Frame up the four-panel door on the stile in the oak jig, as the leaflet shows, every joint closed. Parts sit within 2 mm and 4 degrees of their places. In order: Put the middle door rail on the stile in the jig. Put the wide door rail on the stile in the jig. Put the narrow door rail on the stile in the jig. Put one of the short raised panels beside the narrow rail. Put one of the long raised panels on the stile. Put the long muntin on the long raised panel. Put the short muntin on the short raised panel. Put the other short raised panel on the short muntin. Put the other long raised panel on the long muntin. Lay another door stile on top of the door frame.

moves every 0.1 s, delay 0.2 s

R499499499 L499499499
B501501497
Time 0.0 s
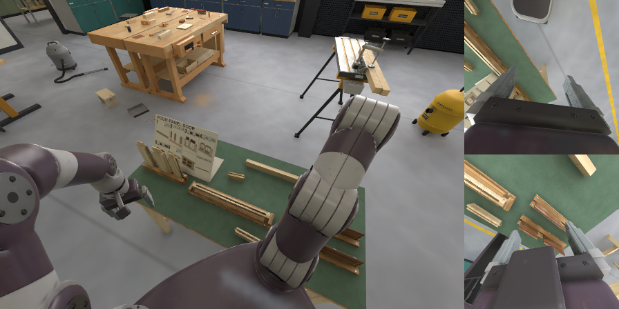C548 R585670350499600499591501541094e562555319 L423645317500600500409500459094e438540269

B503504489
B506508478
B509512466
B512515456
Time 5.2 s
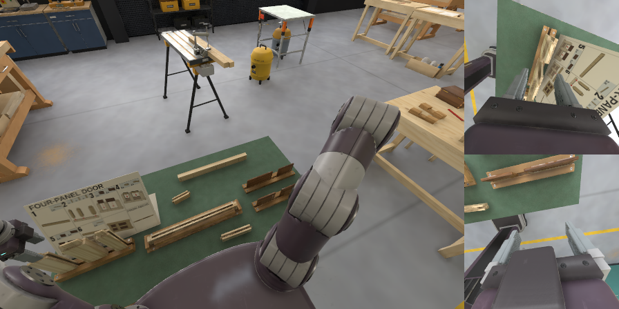C548 R585670350499600499591501541094e563555319 L339667290501600500453501588054e388569267

L488508495500504501500
hold
hold
hold
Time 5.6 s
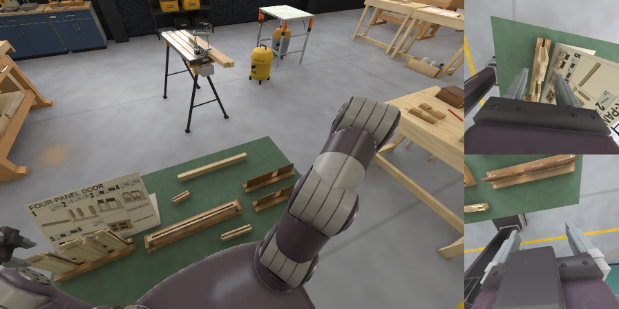C548 R586670350499600499591501541094e563555319 L333671288501600500459501591054e384574266

L500499499
L500502499
L501515498501500500500
L502529498
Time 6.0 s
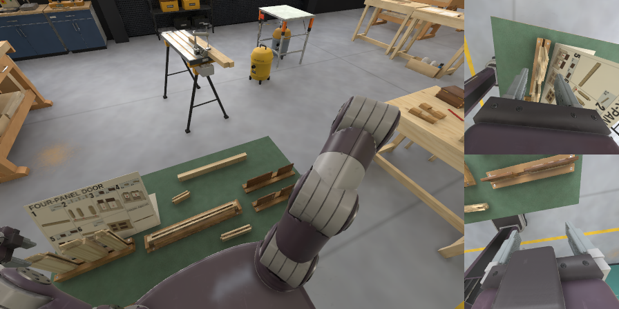C548 R585670350499600499591501541094e563555319 L332671288500600500459500591054e384574266

L501535498
L501534499501500501500
L501528499
L501521499
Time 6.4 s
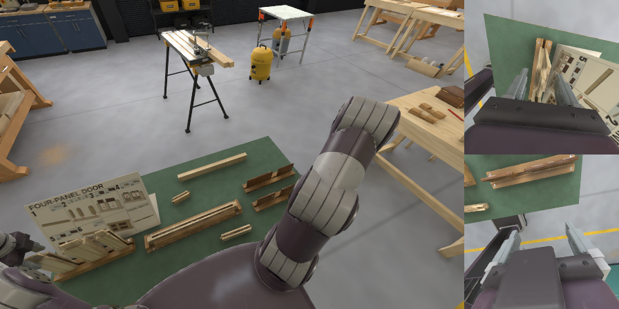C548 R585670350499600499591501541094e563555319 L333683288500600500459500591054e382580267

L500510499
hold
hold
hold
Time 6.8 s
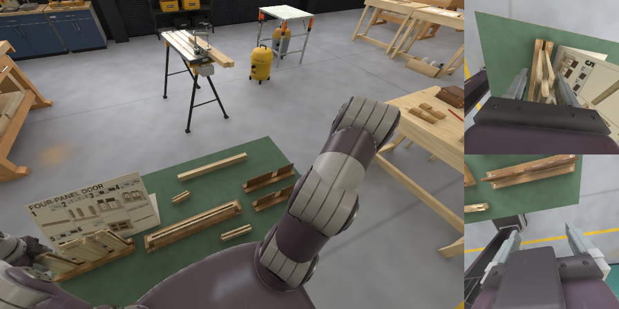C548 R586670350499600499591501541094e563555319 L333690288500600501459499591054e380586267

hold
hold
L501499499
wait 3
L501499499500500500460
L501499499500500500460
L501499499500500500460
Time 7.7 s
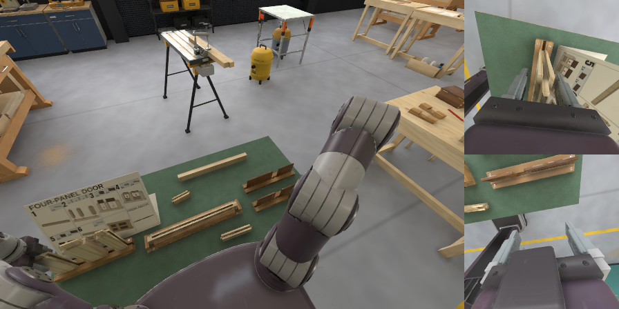C548 R585670350499600499591501541094e563555319 L333690288500600501459499591054e380586267

L500499500500500500472
hold
hold
hold
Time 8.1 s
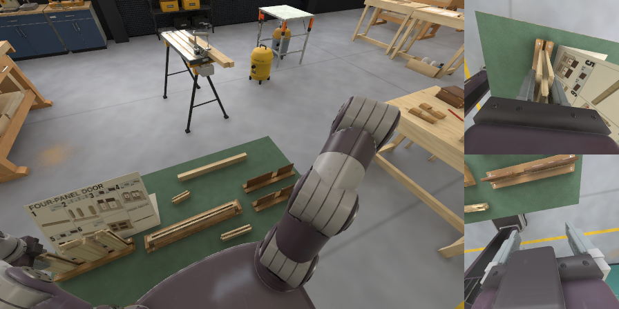C548 R585670350499600499591501541094e563555319 L333690288500600501459499591028e380586268

hold
L501487499
L501474499
L501465498
L505463496
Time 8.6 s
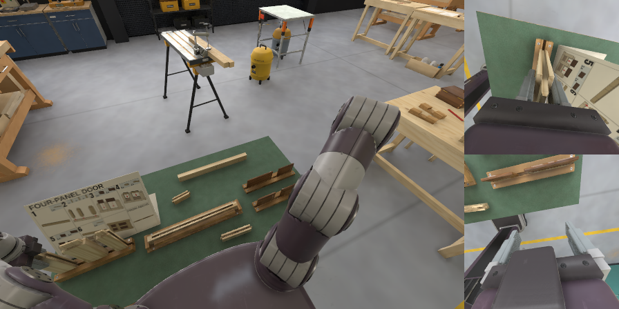C548 R586670350499600499591501541094e563555319 L333687288500600501459499591028e380585267

L519464489
L533468484
L545475484
L552483488
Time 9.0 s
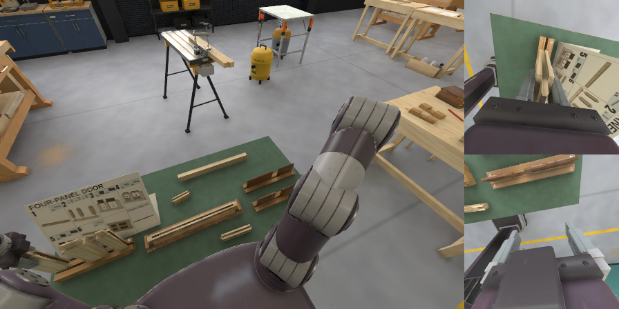C548 R586670350500600499591501541094e563555319 L338673285499600501459499591028e385573265

L555490496
L556493504
L554495511
L553497516
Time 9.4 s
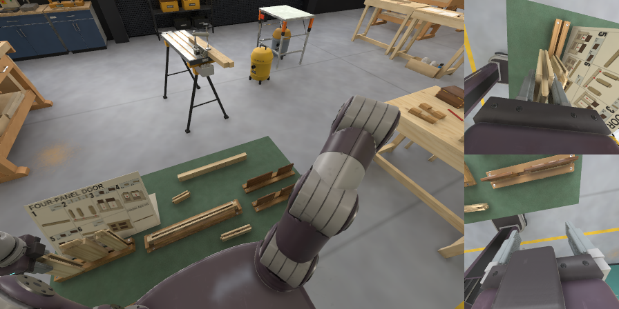C548 R585670351499600499591501541094e563555319 L358667282498600501459499591028e397558262

L552499520
L551500522
L551501524
L550501524
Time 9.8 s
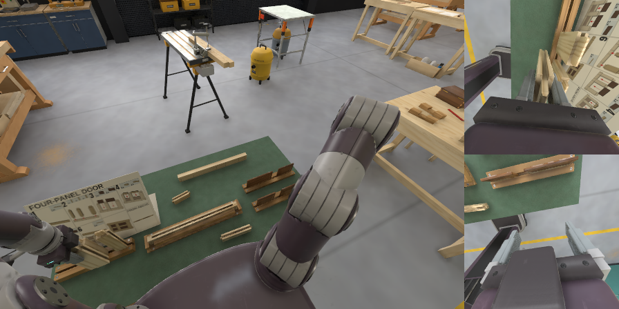C548 R585670350499600499591501541094e563555319 L380667290499600500459499591028e409552266

L550501525
L549501525500500499500
L549502524
L549502524
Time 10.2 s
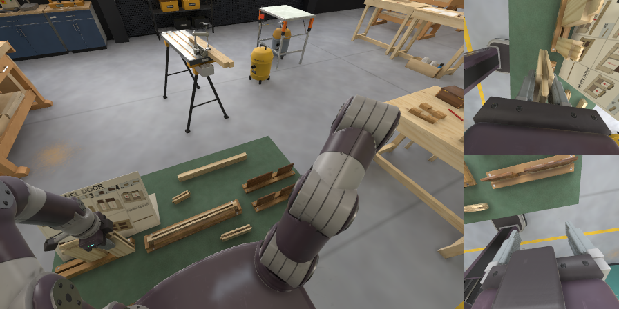C548 R585670350499600499591501541094e562555319 L403668302499600500459500591028e423550274

L550502524
L550502523
L551503522
L550503521
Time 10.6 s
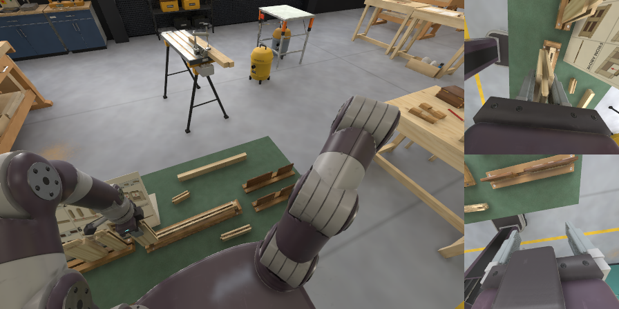C548 R585670350499600499591501541094e562555319 L424669312499600499459500591028e434551281

L547502519500501499500
L543501516
L536501513
L528501509
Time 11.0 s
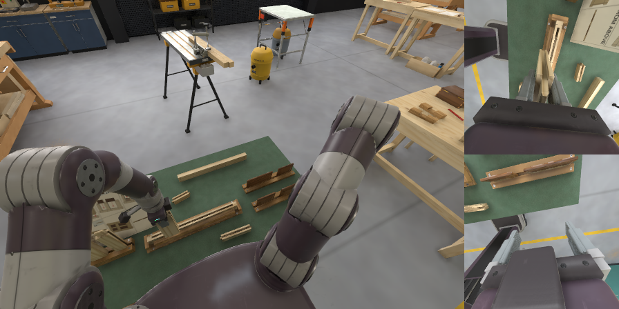C548 R585670350499600499591501541094e562555319 L441670320499600499460500592028e443552285

L516501504
hold
L500499500
hold
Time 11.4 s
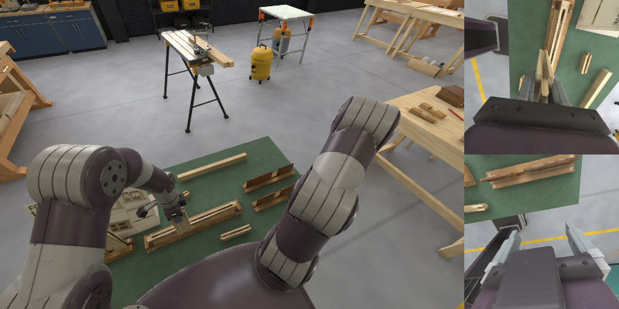C548 R585670350499600499591501541094e562555318 L451671323499600499460501592028e449554288

hold
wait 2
L499499498
hold
hold
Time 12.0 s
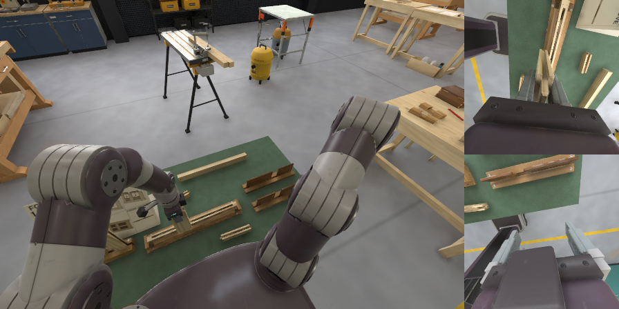C548 R585670350499600499591501541094e562555319 L451671323500600499460500592028e449554288

hold
L496501510
L492503521500499499500
L491506523
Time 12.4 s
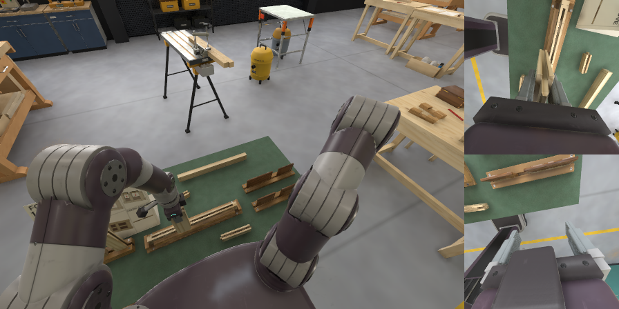C548 R585670350499600499591501541094e562555319 L451671323500600499460501592028e449554288

L492509520501499500500
L495512511
L498513504
L499513500
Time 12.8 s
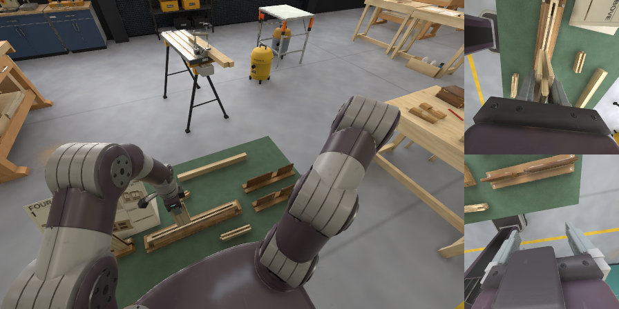C548 R585670350499600499591501541094e562555318 L448675333500600499459501591028e447560294

L499513499
L499514498
L500514498
L500513498
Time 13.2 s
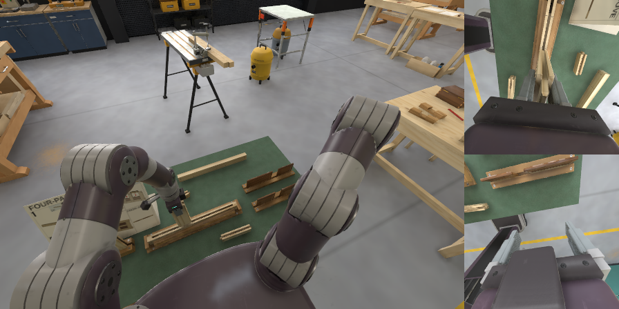C548 R585670350499600499591501541094e562555318 L447681334500600500459500591028e447564297

L500512498
L499507498
hold
hold
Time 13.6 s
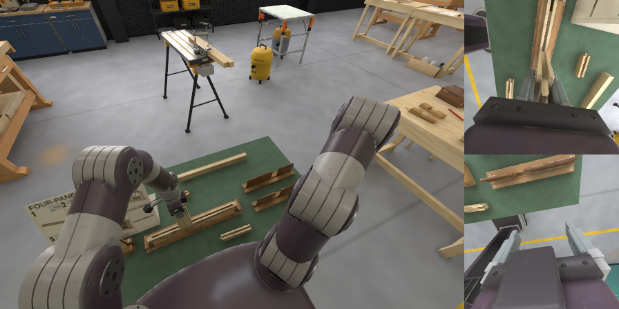C548 R585670350499600499591501541094e562555319 L447686334500600500459500591028e447568300

hold
L499501498500500500526
L500500498
hold
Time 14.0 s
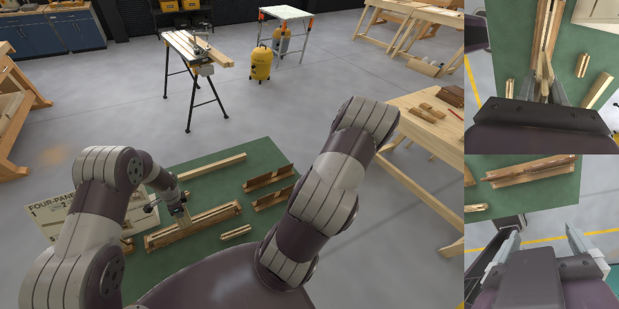C548 R585670350499600499591501541094e562555319 L447686334500600500459500591031e447568300

hold
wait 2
L499499499
hold
hold
